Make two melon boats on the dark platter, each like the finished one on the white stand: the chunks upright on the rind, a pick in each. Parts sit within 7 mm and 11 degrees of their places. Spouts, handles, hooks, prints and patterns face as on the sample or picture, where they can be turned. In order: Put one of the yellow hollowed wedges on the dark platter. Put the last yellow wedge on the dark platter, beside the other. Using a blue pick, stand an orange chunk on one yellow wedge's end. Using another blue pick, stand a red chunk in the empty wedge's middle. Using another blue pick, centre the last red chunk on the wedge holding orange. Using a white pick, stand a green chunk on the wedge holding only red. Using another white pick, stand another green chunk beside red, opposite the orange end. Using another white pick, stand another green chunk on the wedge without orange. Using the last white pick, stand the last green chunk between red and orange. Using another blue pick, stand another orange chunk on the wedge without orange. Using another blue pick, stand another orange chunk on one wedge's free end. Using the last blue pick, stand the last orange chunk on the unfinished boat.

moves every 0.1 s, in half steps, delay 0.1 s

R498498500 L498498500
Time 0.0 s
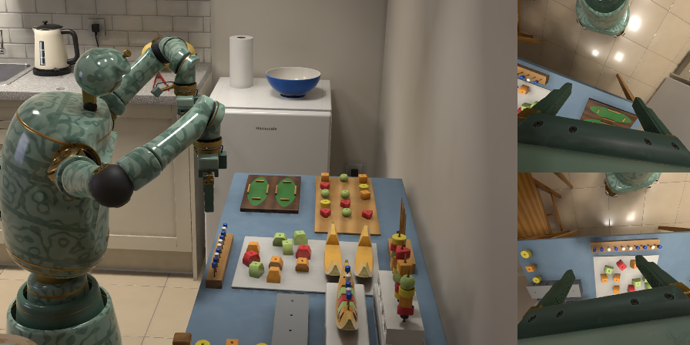C521 R469673652500600500492500600110e421643604 L449668759500600500491500600110e426617827

R498494500 L498494500
R496480500e492476501 L496480500e484470496
R496464500500500498500e488456503 L496464500500500498500e473448493
R494450501e487446505 L494450499e471440493
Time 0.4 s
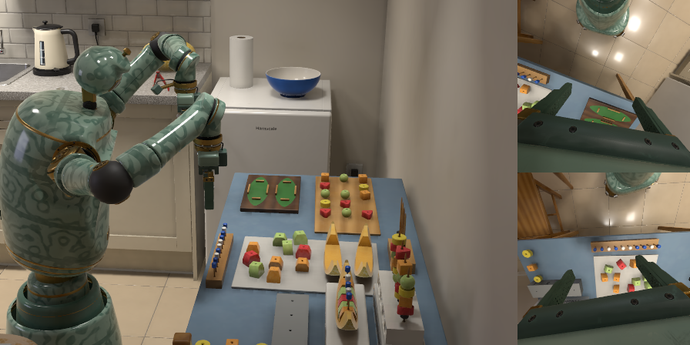C521 R469669652501600501492499600110e420638605 L448663759501600500491500600110e423611827

R496444502e489442507 L496446500e473442491
R500452500e489446507 L500452500e479448491
R500456498e491450505 L500458500e483454494
R498460500e491454505 L498460500e485456494
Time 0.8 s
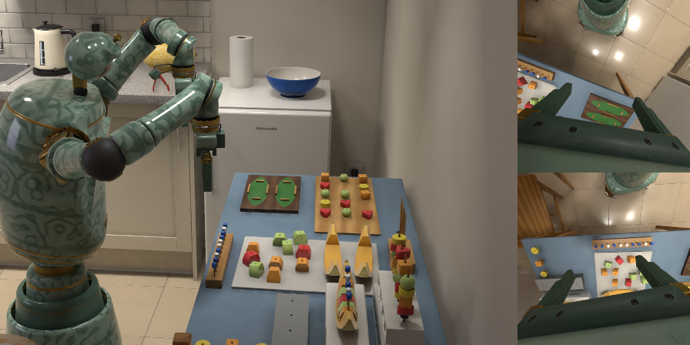C521 R469658652501600501492499600110e417626606 L448653759501600500491500600110e418599825

R498462502e493454505 L500460500e487458494
R500462500e493452505 L500460500e487458494
R502462500e493452507 L500462500e489458495
R502468500500500500500e495456505 L502468500e491462495
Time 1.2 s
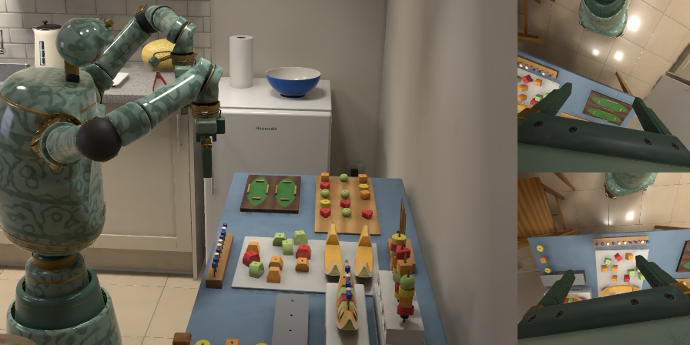C521 R469649652501600501492499600110e416616607 L448644759501600500491500600110e415590823

R502478500e496464504 L502480500e495468495
R502492500 L502494500500500502500e498484498
R500500500500500500500
hold
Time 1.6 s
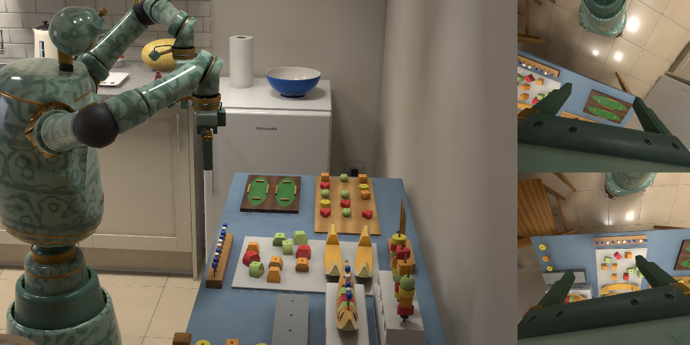C521 R469647652501600501492499600110e415611608 L448642759500600501491499600110e414585823

hold
hold
hold
B502499497
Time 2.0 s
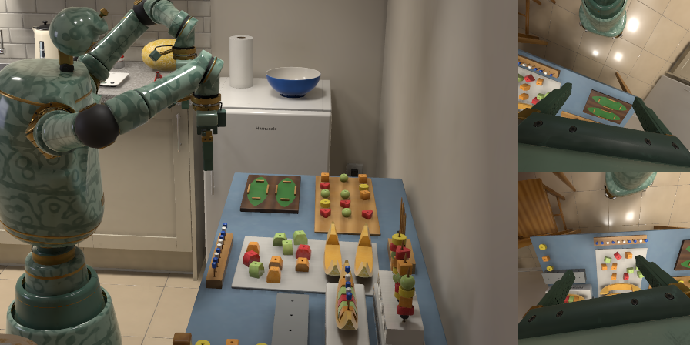C521 R469647652501600501492499600110e415611608 L448642759500600500491500600110e414586822

B505497494
B507495490
B510493486
B512492482
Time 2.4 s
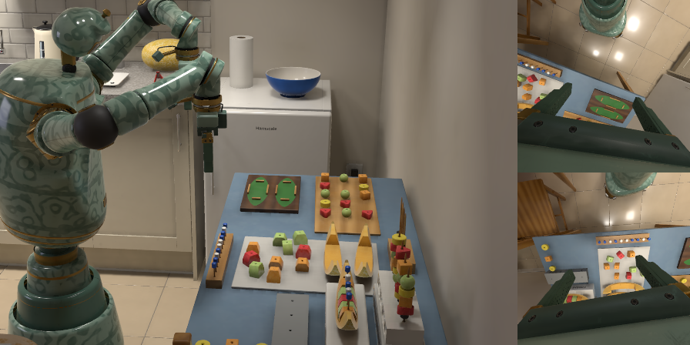C521 R470647648501600501494500600110e415611606 L452642755500600500494500600110e418586820

B515490480
R500500500 B517489477
B519488474
B520486471
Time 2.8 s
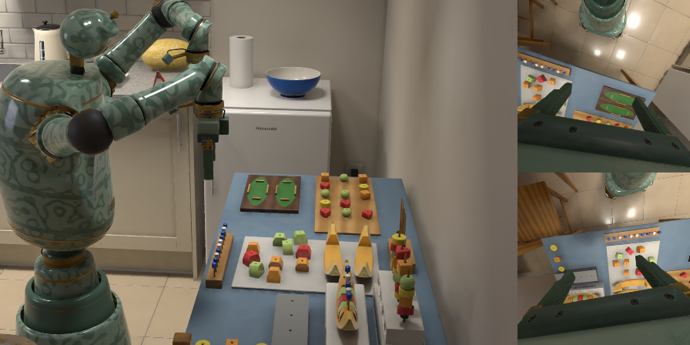C521 R472647634501600501502499600110e414612596 L462642742500600500501500600110e434586809

B522485469
B524484467
B525483465
B525483464
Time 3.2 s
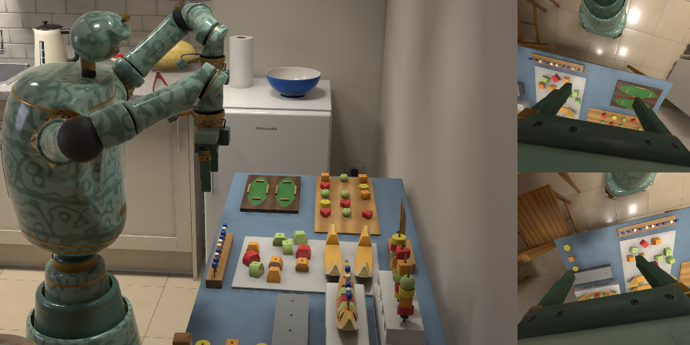C521 R472647619501600500510499599110e411611587 L472642727500600500510500599110e447586798

B525483464
B525482464
B526482464
B525483466
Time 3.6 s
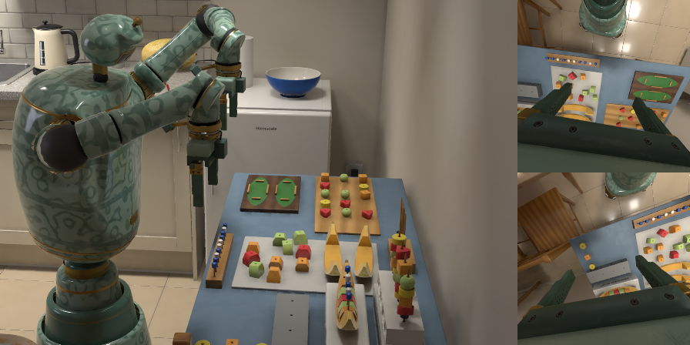C521 R471647596501600500523499597110e406611570 L484642704500600500522500597110e471586775

B524484466
B523485467
B522485469
B520486472
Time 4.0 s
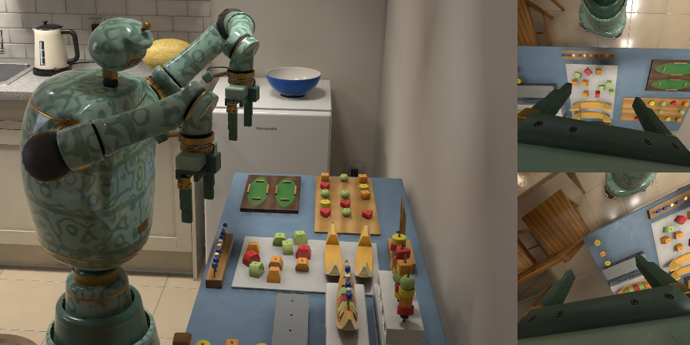C521 R467647578501600500532499595110e400611559 L491642684500600500532500595110e486586756

B518488475
B517489477
B514490480
B512492484
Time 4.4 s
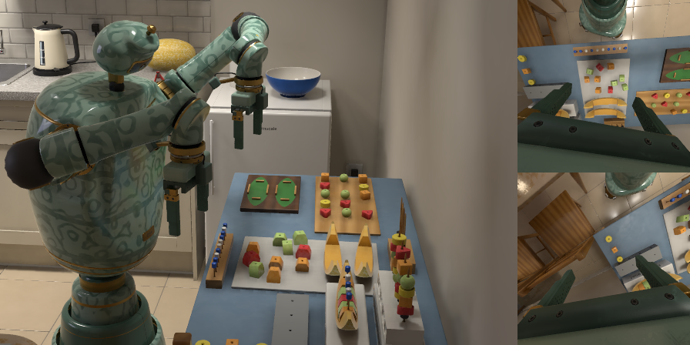C521 R464647565501600500539499592110e396611551 L496642669500600500539500592110e495586742

B509494487
B507496490
B504498495
hold
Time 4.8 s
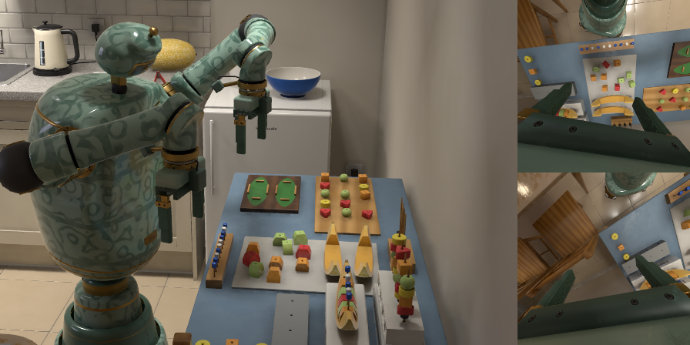C521 R463647560501600500542499591110e394611548 L497642663500600500542499591110e499586736

hold
hold
hold
hold
L508510497500498500460
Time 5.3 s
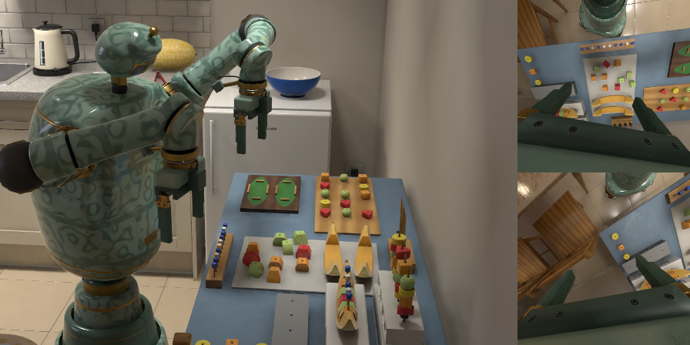C521 R462647560501600500542499591110e394611548 L497642663500600500542500591110e499586736

L521522492500498500460
L536538484500496500462
L551552478500492500500
L562564473500490500500
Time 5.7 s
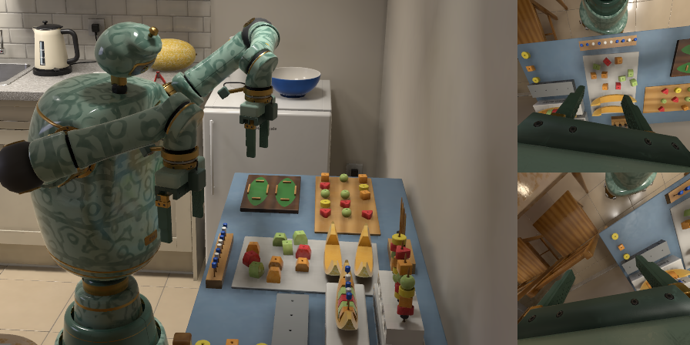C521 R462647560501600500542499591110e394611548 L503648661500600501539499592067e503591732

L566570471498488500500
L568574472498486498500
L568574470498486498500
L568572470498486500500
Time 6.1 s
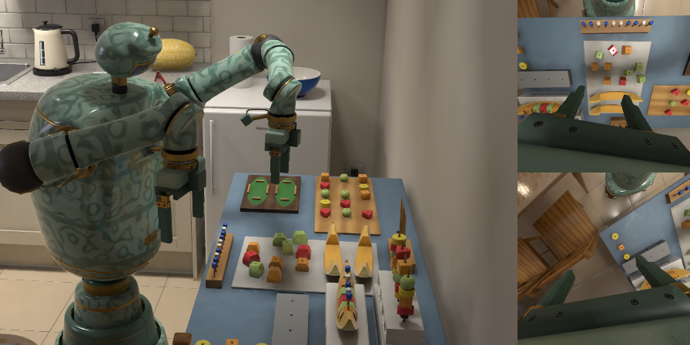C521 R463647560501600500542499591110e394611548 L516662656500600501531499595067e507599727

L568572472498486500500
L568574472498486498500
L568576470498486498500
L564576471498486498500
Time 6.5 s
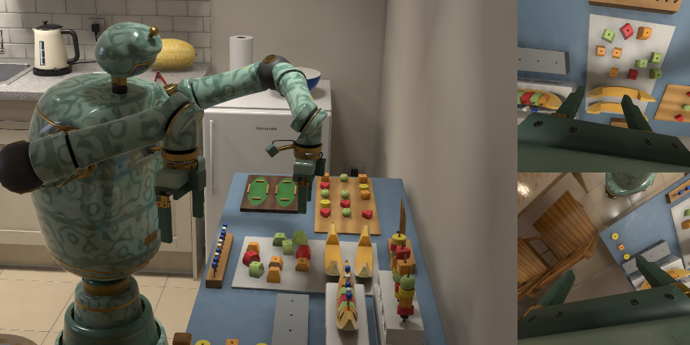C521 R463647560501600500542500591110e394611548 L531678649499600501521500598067e512611718

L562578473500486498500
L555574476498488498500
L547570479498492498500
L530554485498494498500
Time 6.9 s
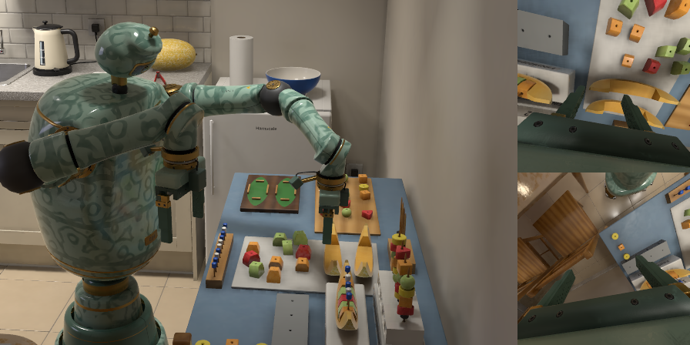C521 R463647560501600500542499591110e394611548 L545697643499600500510500599067e512629704

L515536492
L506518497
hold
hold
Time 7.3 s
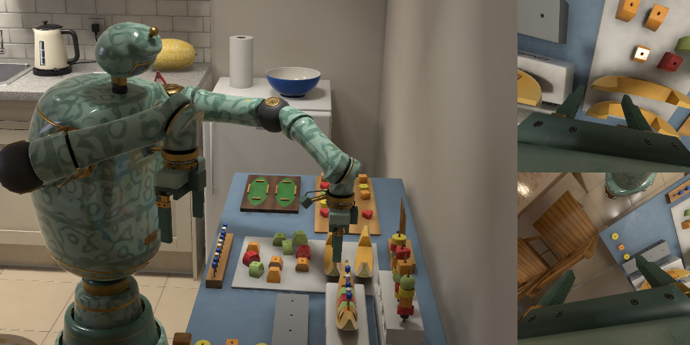C521 R463647560501600500542499591110e394611548 L549704642500600500509500600067e511634702

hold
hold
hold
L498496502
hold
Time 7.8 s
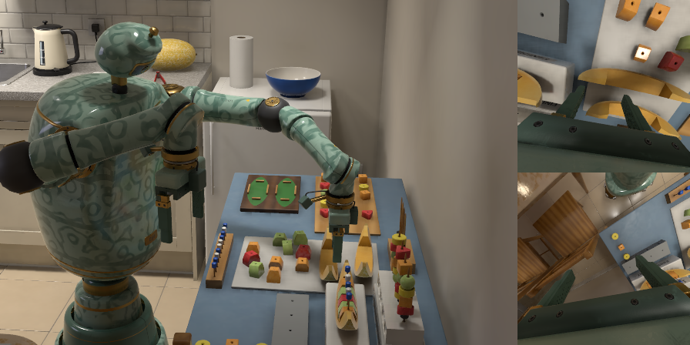C521 R463647560501600500542499591110e394611548 L549704642500600500509500600067e511633702

hold
hold
L496488496
L493480491
L486486480500498500500
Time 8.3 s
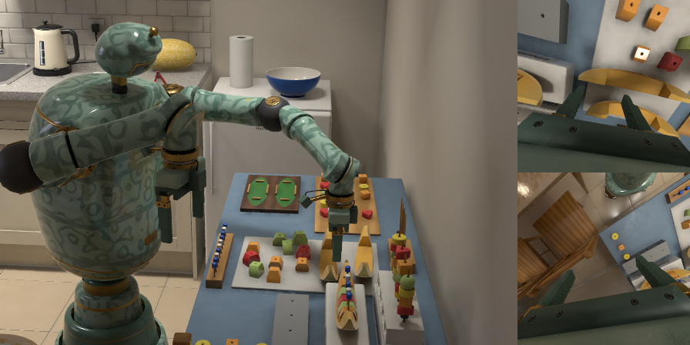C521 R463647560501600500542499591110e394611548 L548702641500600500509500600067e511632702

L481500470
L483514474
L491520487
L496514498
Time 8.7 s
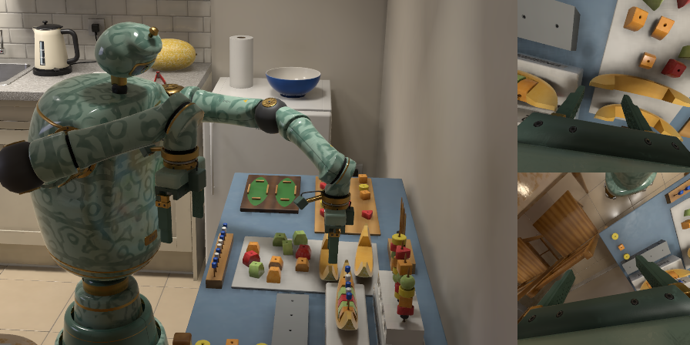C521 R463647560501600500542499591110e394611548 L545704636500600500508500600067e509634697

hold
hold
hold
L500512500
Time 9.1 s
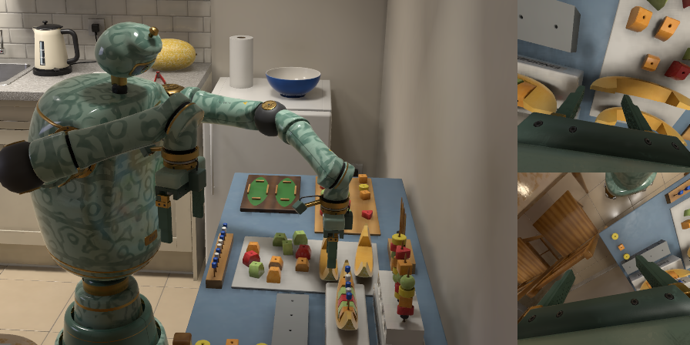C521 R463647560501600500542499591110e394611548 L545705636500600500508500600067e509635697

L500526500
L498536500
L498538500e495518489
L500530500
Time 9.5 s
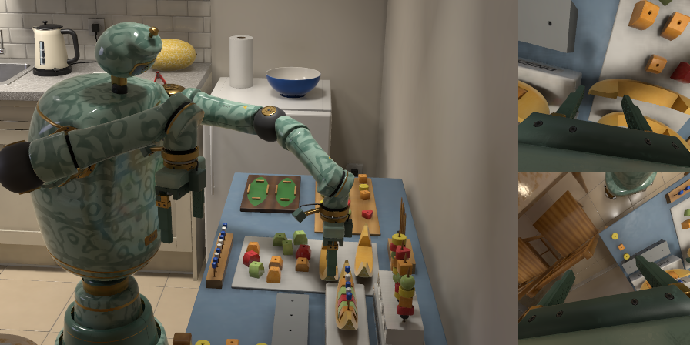C521 R463647560501600500542499591110e394611548 L545712636500600500508500600067e508639695

L500520500
L500510502
hold
hold
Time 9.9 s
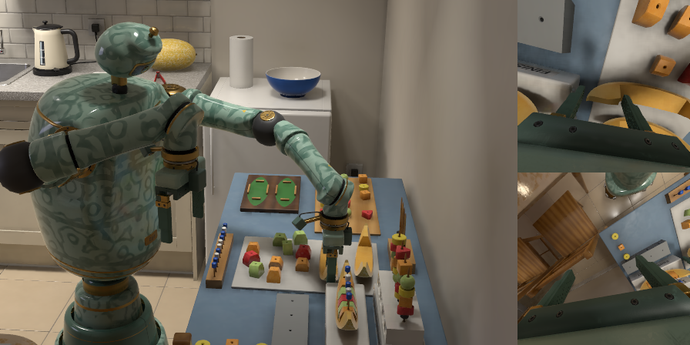C521 R463647560501600500542499591110e394611548 L545715636500600500508500600067e507640695

L498498500500500500480
hold
hold
hold
L500498502500500500494
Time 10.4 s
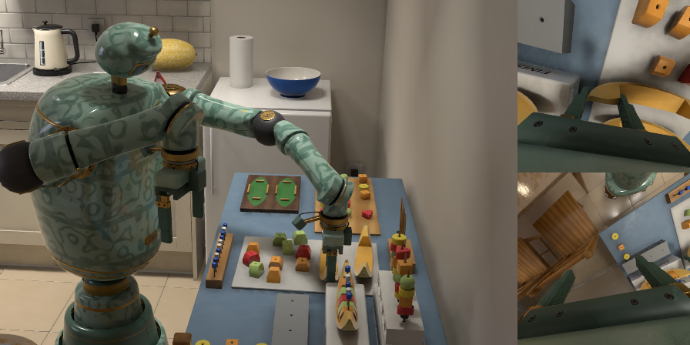C521 R463647560501600500542499591110e394611548 L545715636500600500508500600050e507640695

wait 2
L500488502
L499474506
L495462522
L491458543
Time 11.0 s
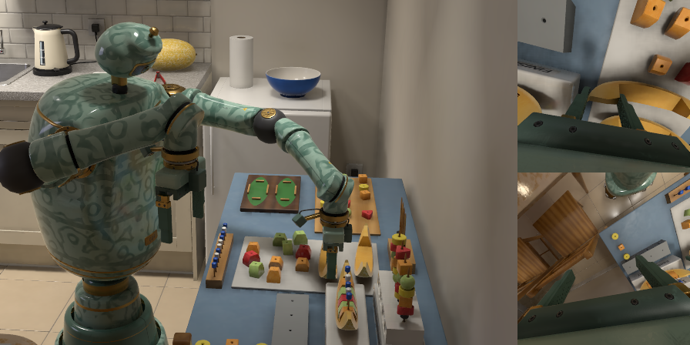C521 R463647560501600500542499591110e394611548 L545712636500600500508500600050e508638696

L486460571
L481466590
L480472600e520452603
L482478605
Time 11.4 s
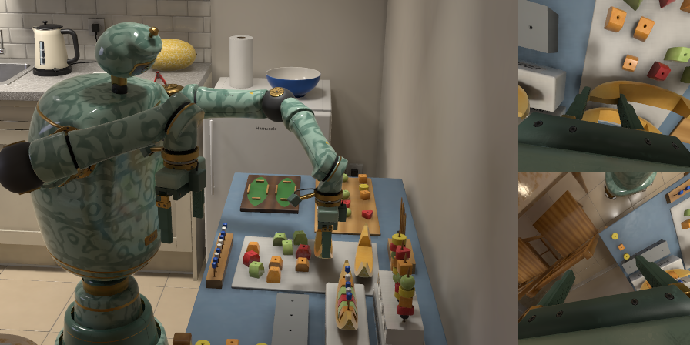C521 R463647560501600500542499591110e394612548 L542704652501600499508501600049e515626720

L482484605
L480488604
L479488606
L481490607502502500500
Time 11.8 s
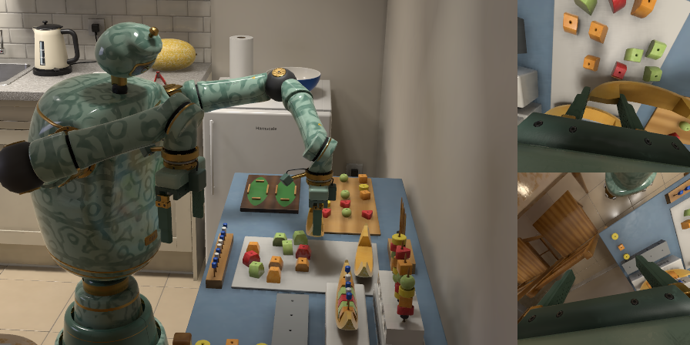C521 R463647560501600500542499591110e394612548 L538701675501600499508501600049e515621743

L482492605
L480494604
L482494603
L482496605
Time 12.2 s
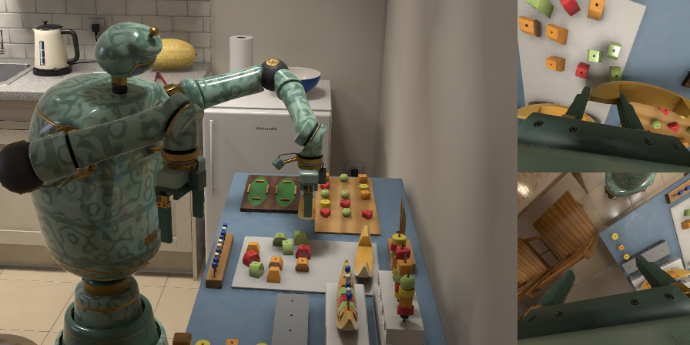C521 R463647560501600500542499591110e394612548 L534699698501600499509501600049e508621765

L482496605e451526593
L482498605
L481498607
L482500605502502500500
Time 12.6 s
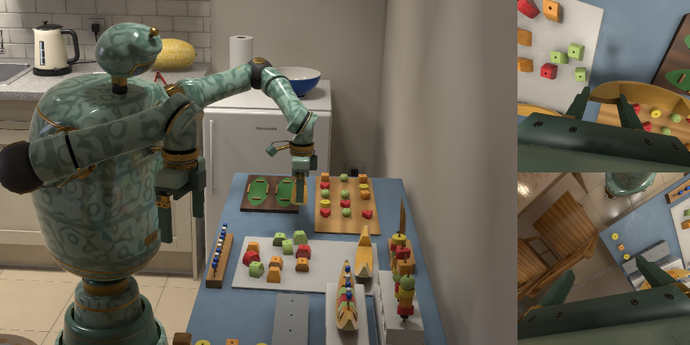C521 R463647560501600500542499591110e394612548 L530699720500600499509501600049e495627786

L482504603
L482508605
L484510603
L484514601
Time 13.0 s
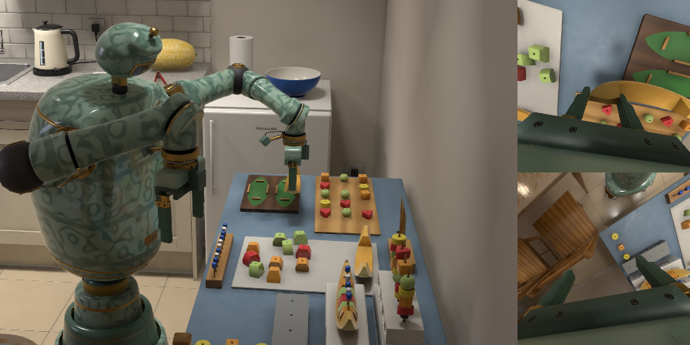C521 R463647560501600500542499591110e394612548 L526700743500600499509501600049e478637800

L486522587502500498500
L490528567
L493528543
L495524522
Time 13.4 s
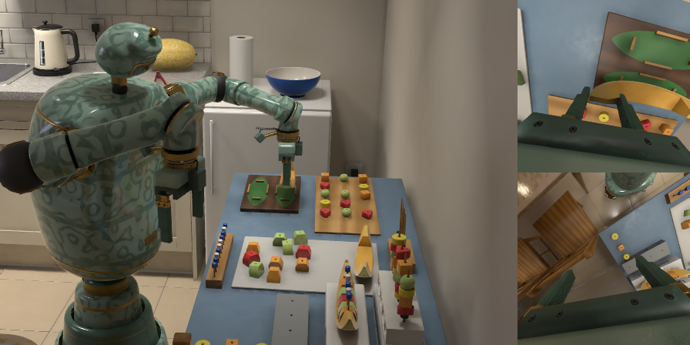C521 R462647560501600500542499591110e394612548 L523705760501600499509501600049e466643806

L499514508
hold
hold
hold
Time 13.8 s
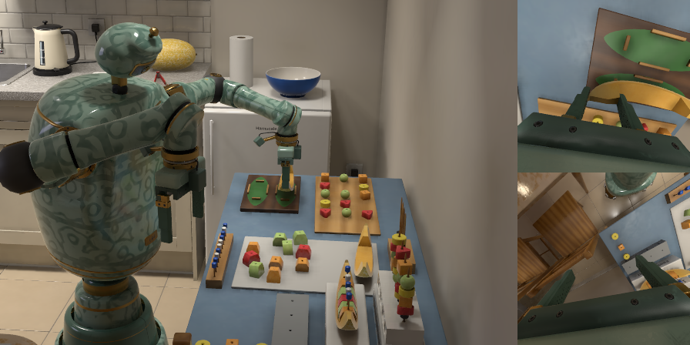C521 R463647560501600500542499591110e394612548 L523708761500600500509500600049e466643806

L498506502502498496500
L498514502503498494500
L498518502502500496500
L498520502502500498500e502494500
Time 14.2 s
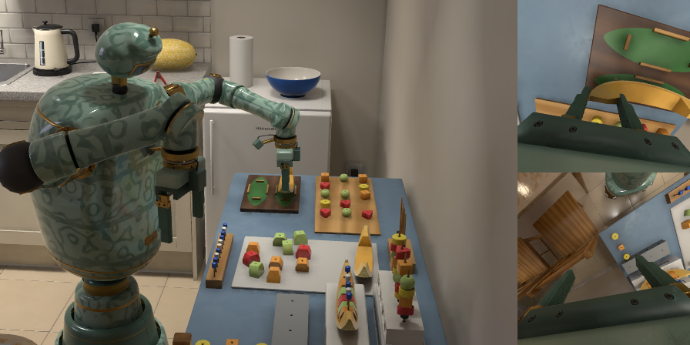C521 R462647560501600500542499591110e394612548 L523710762503600501509499600049e465644806

L498518500e506490499
L500512500500500500517e506490499
hold
hold
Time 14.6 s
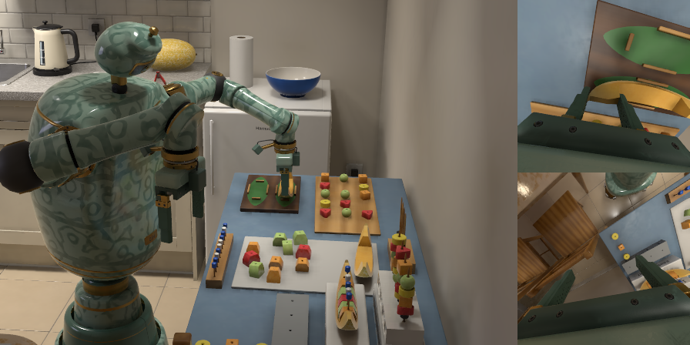C521 R462647560501600500542499591110e394611548 L522713762503600502509498600063e466642806

hold
hold
hold
L500484500
L500468500
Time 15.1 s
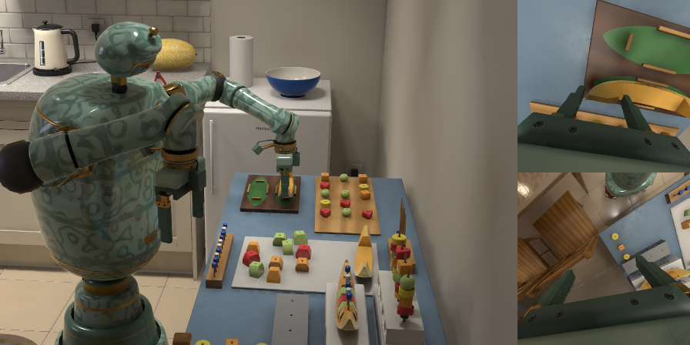C521 R463647560501600500542499591110e394611548 L523713762503600502509498600066e466642806

L500452498
L505444493
L520446470
L536452448
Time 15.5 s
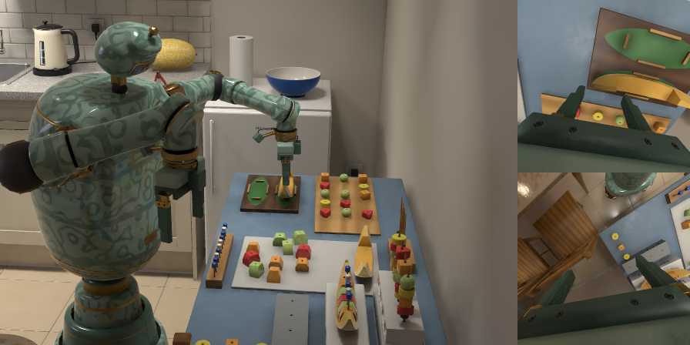C521 R462647560501600500542499591110e394611548 L525701759503600501509499600066e468640805

L551464429500502502500
L556476418
L558484414500502500500
L558488414500504500500
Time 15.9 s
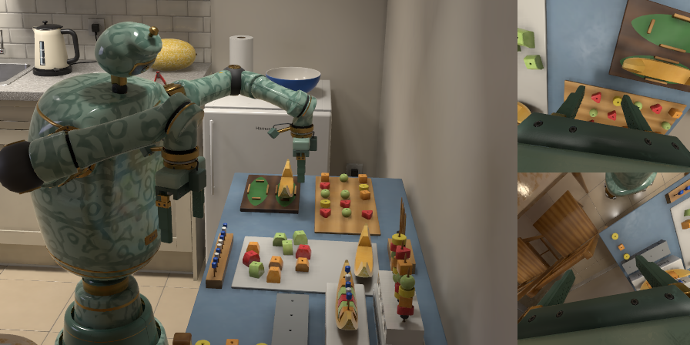C521 R463647560501600500542500591110e394611548 L537695742502600501510498600066e487633794

L558492414e577468426
L563496413500504500500
L563498413498504500500
L560502414498504500500
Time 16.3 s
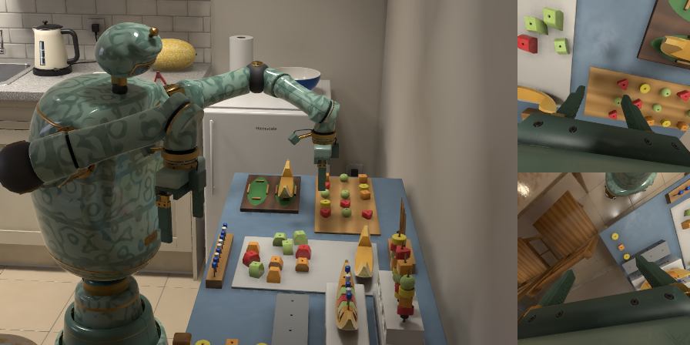C521 R463647560501600500542500591110e394612548 L551694722501600501513499599066e503627776

L560504416498504500500
L563506413498504500500
L563512413
L560518416500502500500
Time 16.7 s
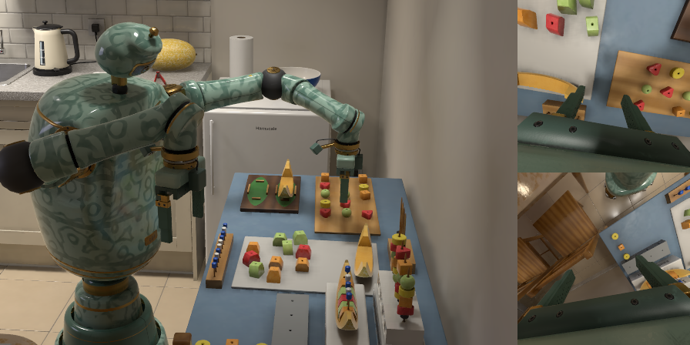C521 R463647560501600500542500591110e394612548 L564695703500600501515499599066e514628754

L555528426
L548536437498502498500
L533536462
L516532484
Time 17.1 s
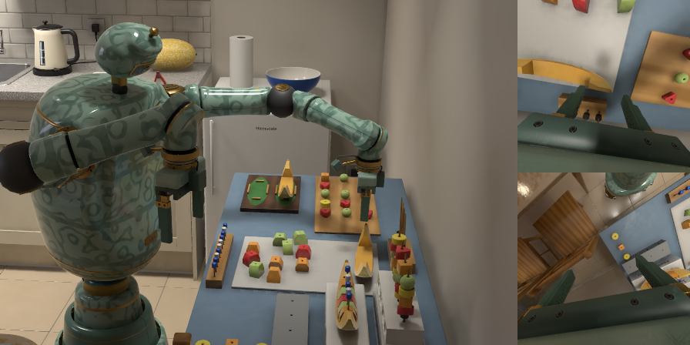C521 R463647560501600500542499591110e394612548 L574702689499600500517500599066e517635733

L506518497
L502506502
hold
hold
L498508504
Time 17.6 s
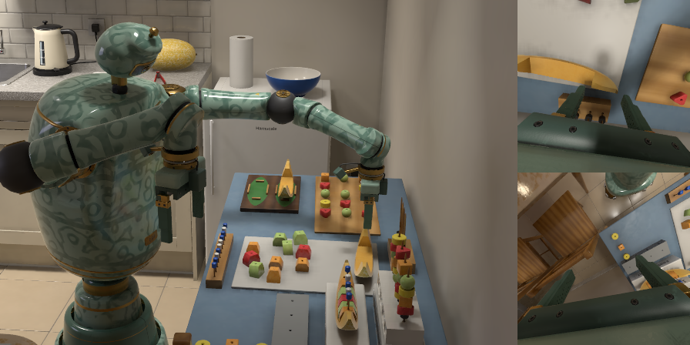C521 R463647560501600500542499591110e394612548 L574705689500600500517500599066e517637731

L496518504
L498524504
L500528502
L498530500
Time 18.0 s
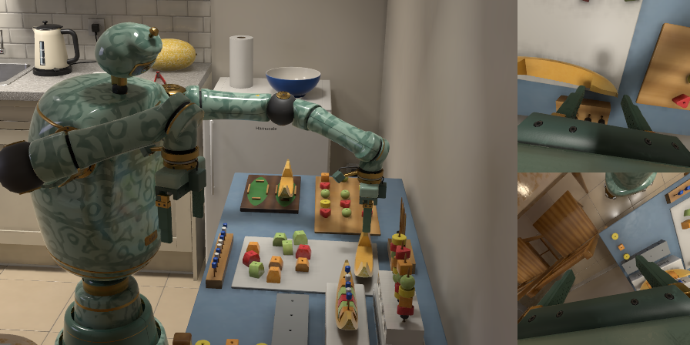C521 R463647560501600500542499591110e394612548 L574709689500600500517500599066e517640731

L498528500
L500524502
L500518500
hold
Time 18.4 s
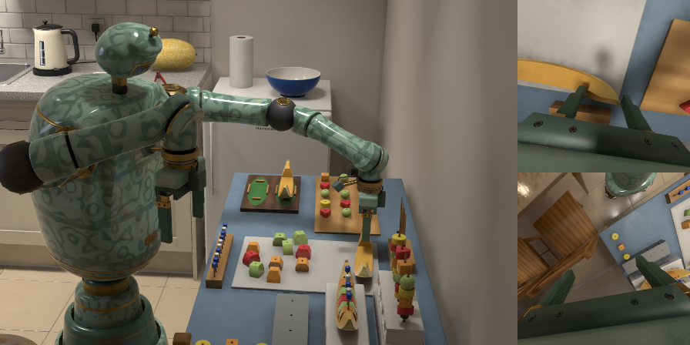C521 R463647560501600500542499591110e394612548 L574715689500600500517500599066e517642731

hold
L500498502500500500481
hold
hold
